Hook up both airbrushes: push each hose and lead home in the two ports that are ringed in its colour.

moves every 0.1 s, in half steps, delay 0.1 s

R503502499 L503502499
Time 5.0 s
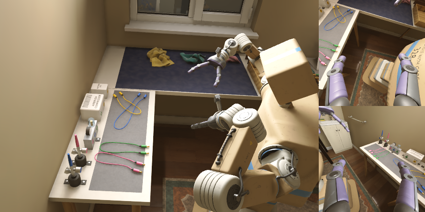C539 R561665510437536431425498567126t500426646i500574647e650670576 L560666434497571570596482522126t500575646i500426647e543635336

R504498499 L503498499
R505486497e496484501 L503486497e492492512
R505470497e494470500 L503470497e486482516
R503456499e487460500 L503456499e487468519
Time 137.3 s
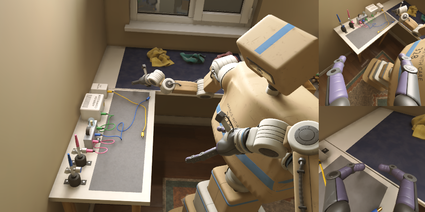C539 R484719579460557572588501548029t500477630i500522631e572694532 L542640381460571557569482570126t500575646i500426647e572615293

R562494535501548498500
R546494526503538499500
R532494519503526499500
R515496511501512498500
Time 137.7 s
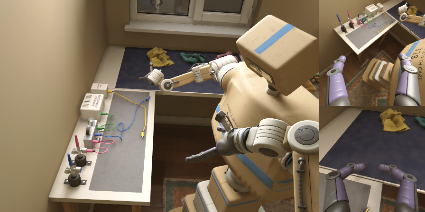C539 R498719585487557581599501516029t500477630i500522631e566679545 L542640381460571557569482570126t500575646i500426647e572615293

hold
hold
hold
B501504500
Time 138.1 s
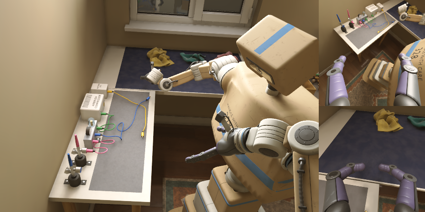C539 R499718587491557581599500510029t500477630i500522631e565678545 L542640381460571557569482570126t500575646i500426647e572615293

B505515500
B511529501
B516542501
B518549501
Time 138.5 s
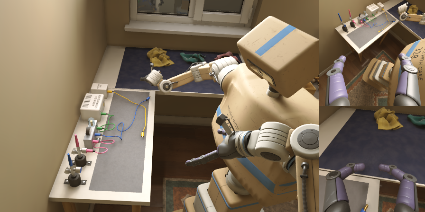C539 R499719581491558581599500510029t500477630i500522631e564677539 L542640376459571557569483571126t500575646i500426647e573616286

B518550501
B516544501
B512533500
B507519500
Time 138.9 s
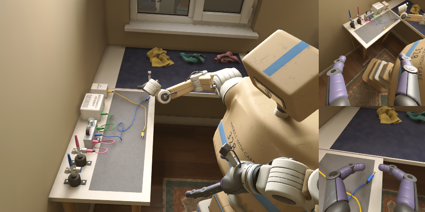C539 R496717558491557582599500511029t500477630i500522631e562678518 L539640352459571558569482571126t500575646i500426647e570615266

hold
hold
hold
hold
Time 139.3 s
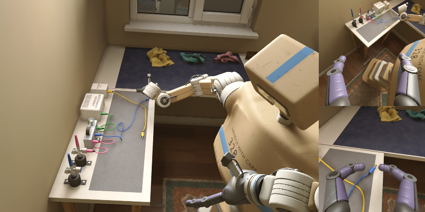C539 R496718554491557581599500511029t500477630i500522631e562678512 L539640348459571557569482571126t500575646i500426647e570615261

hold
hold
R503500499
hold
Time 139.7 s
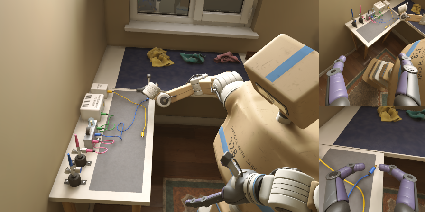C539 R496718554491557582599500511029t500477630i500522631e561678513 L539640348459571557569482571126t500575646i500426647e570615261

hold
hold
R501516503
R499534508
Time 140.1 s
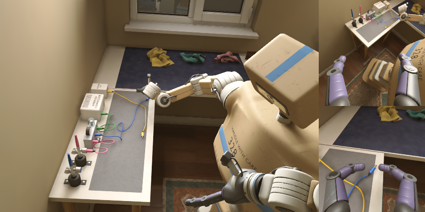C539 R496718554491557581599500511029t500477630i500522631e562678513 L539640348459571557569482571126t500575646i500426647e570615261

R496554513500502500500
R494568517
R498566512
R502552507
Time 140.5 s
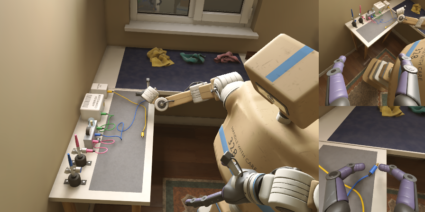C539 R495728557492558581600500510029t500477630i500522631e561687505 L539640348459571557569482571126t500575646i500426647e570615261

R503530503
R502518501t500506500i500495500
R503510499
R503506499i500495500
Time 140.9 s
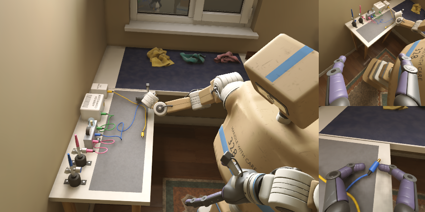C539 R495736558492557582600500510027t500478630i500522631e561692500 L539640348459571557569482571126t500575646i500426647e570615261

Rt500503500i500495500
Ri500495500
Rt500502500i500495500
Rt500503500i500495500
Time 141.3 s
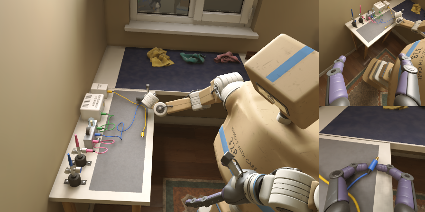C539 R495736558492557582599500510016t500483630i500516631e561692500 L539640348459571557569482571126t500575646i500426647e570615261

Rt500503500i500495500
Rt500501500i500498500
Rt500505496i500489493
Rt500513491i500479485
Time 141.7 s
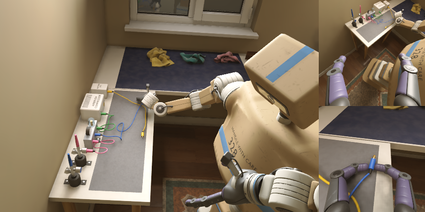C539 R495736558492557582599500510011t500485630i500513631e561692500 L539640348459571557569482571126t500575646i500426647e570615261

Rt500518487i500472477
Rt500516490i500474480
Rt500518489i500472479
hold
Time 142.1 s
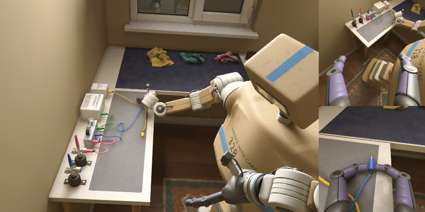C539 R495736558492557582599500510008t500487628i500511629e561692500 L539640348459571557569482571126t500575646i500426647e570615261

hold
Ri500472477
hold
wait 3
Re492506491
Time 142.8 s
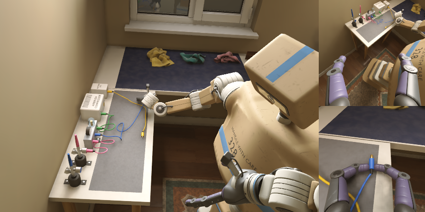C539 R495736558492557582599500510007t500487629i500511630e561692500 L539640348459571557569482571126t500575646i500426647e570615261

Re484518472
Re476528456
Re473530447
Re470528444
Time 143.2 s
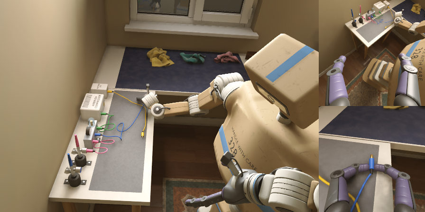C539 R495736558492557581599500510007t500487629i500511630e559696494 L539640348459571557569482571126t500575646i500426647e570615261

Re466526438
Re464522438
Re460516436
Re458510436
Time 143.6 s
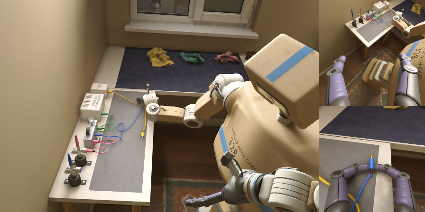C539 R495736558492557581599500510007t500487629i500511630e553702481 L539640348459571557569482571126t500575646i500426647e570615261

R503500499502500501500e462508437
R503492492503496499500
R499474485506488500500
R496458473508482503500t500514491i500476482
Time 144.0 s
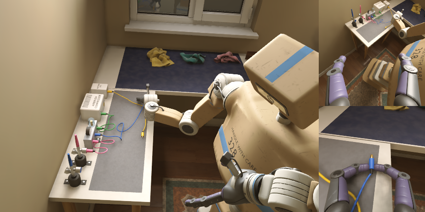C539 R495735557490557582599500513007t500487629i500511630e548704472 L539640348459571557569482571126t500575646i500426647e570615261

R492446455508476503500t500510494i500481487
R485440436508470503500t500509495i500482488
R480444420508464503500t500511493i500479485
R477452410508462503500t500514492i500477483
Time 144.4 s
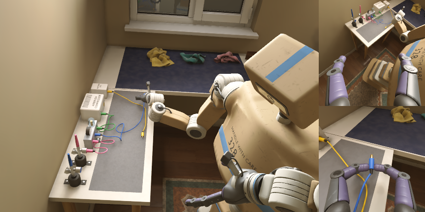C539 R491723546473552581595500532007t500487629i500511630e556707469 L539640348459571557569482571126t500575646i500426647e570615261

R477462404508462503500t500516490i500474480e537512478
R476470401507464504500t500517488i500472477e537510478
R475476397507464504500i500472476e535508476
R475480397507464504500
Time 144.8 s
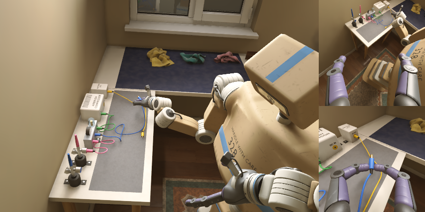C539 R486715525451547573583500556007t500487629i500511630e566710464 L539640348459571557569482571126t500575646i500426647e570615261

R475484397505464504500
R476488395503464505500
R476492395503466505500
R477494398503468503500
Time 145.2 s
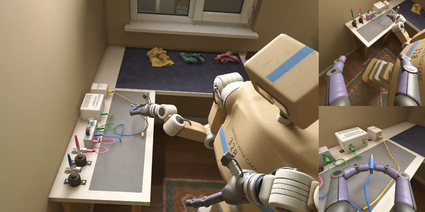C539 R480711502432543559566500575007t500487629i500511630e573711459 L539640348459571557569482571126t500575646i500426647e570615261

R478496396501468503500
R479498396499470502500e504500476
R478500396500472500500
R477502398498472499500
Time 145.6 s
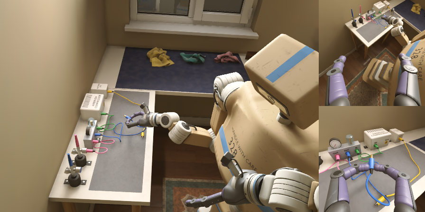C539 R474709479420542544548500588007t500487629i500511630e577711453 L539640348459571557569482571126t500575646i500426647e570615261

R475504397499474497500
R475508397499474497500e480498466
R473510396497476497500e473498474
R472512398497476495500e468494468
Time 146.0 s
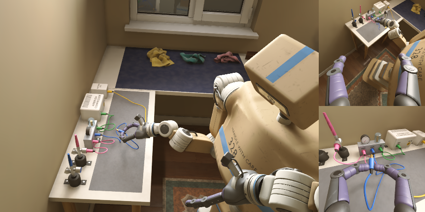C539 R469710456414543528531500595007t500487629i500511630e575711445 L539640348459571557569482571126t500575646i500426647e570615261

R470510400498478493500e465492459
R467512401498478493500
R464514400498478493500e451492475
R459514402498480493500e442490485
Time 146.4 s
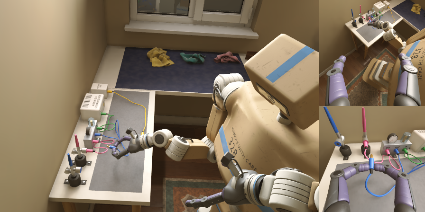C539 R461712434413548514515499599007t500487629i500511630e569709438 L539640348459571557569482571126t500575646i500426647e570615261

R453516413499482491500e439486480
R450514422499482491500e435484487
R453514438499488491500e437482494
R457512456499494491500
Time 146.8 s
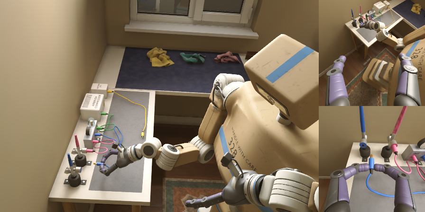C539 R451715415415553503502499600007t500487629i500511630e557707435 L539640348459571557569482571126t500575646i500426647e570615261

R470508477498498493500
R480504489497500495500e466488493
R490502499e471492505
R495502503499500497500e480494510
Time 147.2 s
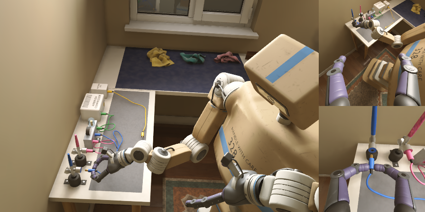C539 R445717410418557502502500600007t500487629i500511630e548703433 L539640347459571557569482571126t500575646i500426647e570615261

Re487494506
hold
hold
hold
hold
